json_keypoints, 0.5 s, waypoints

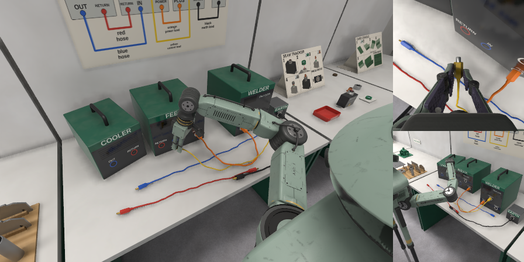R 744 28 968, 19 14 -97, 59 -81 0, 19. Base. Camera 170 253 1552, 68 -37 -63, -48 -88 0
{"arm": {"points": [721.3, 11.1, 1085.0, 732.7, 43.8, 968.4, 755.9, 11.9, 968.4]}, "base": [0.0, 0.0, 0.000]}

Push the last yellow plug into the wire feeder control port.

{"arm": {"points": [734.9, -60.4, 1100.9, 762.6, -48.8, 984.3, 763.9, -68.8, 984.3]}, "base": [0.0, -0.2, 0.000]}
